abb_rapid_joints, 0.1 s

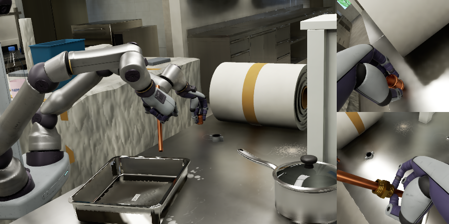R joints -8 37 53 9 73 21, 594 -155 1071, -35 60 -72, 91 4 -41, 0, tips 17 38 113, 24 63 115, 5 32 79, -11 28 70. L joints -14 51 70 -65 63 100, 702 242 939, 5 1 -100, -56 -83 -3, 22, tips 16 -30 137, 24 -69 138, 5 -67 138, -13 -63 134. Camera 837 -1513 1472, -15 95 -27, 99 13 -9
T_ROB_R: MoveAbsJ [-8.0,37.3,52.6,9.0,73.0,21.0], vmax, fine, tool0;
T_ROB_R: g_MoveTo 0.0;
T_ROB_R: Set_thumb [16.7,37.6,113.4];
T_ROB_R: Set_index [24.1,62.6,114.9];
T_ROB_R: Set_middle [5.5,32.2,78.9];
T_ROB_R: Set_ring [-11.0,27.9,70.3];
T_ROB_L: MoveAbsJ [-13.6,51.1,69.8,-64.9,63.1,100.0], vmax, fine, tool0;
T_ROB_L: g_MoveTo 21.6;
T_ROB_L: Set_thumb [16.4,-30.1,136.9];
T_ROB_L: Set_index [24.0,-69.1,138.0];
T_ROB_L: Set_middle [5.5,-67.3,138.0];
T_ROB_L: Set_ring [-12.8,-62.7,134.0];

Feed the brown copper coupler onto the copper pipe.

T_ROB_R: MoveAbsJ [-8.0,37.3,52.5,9.0,73.1,21.1], vmax, fine, tool0;
T_ROB_R: Set_thumb [17.1,41.5,110.2];
T_ROB_R: Set_index [24.1,55.6,110.7];
T_ROB_R: Set_middle [5.5,32.3,78.9];
T_ROB_R: Set_ring [-10.9,27.9,70.2];
T_ROB_L: MoveAbsJ [-15.6,48.4,67.4,-61.9,65.8,95.3], vmax, fine, tool0;
T_ROB_L: g_MoveTo 7.1;
T_ROB_L: Set_thumb [17.4,-41.1,133.9];
T_ROB_L: Set_index [23.1,-62.0,135.8];
T_ROB_L: Set_middle [5.5,-63.3,136.0];
T_ROB_L: Set_ring [-12.9,-62.7,134.0];
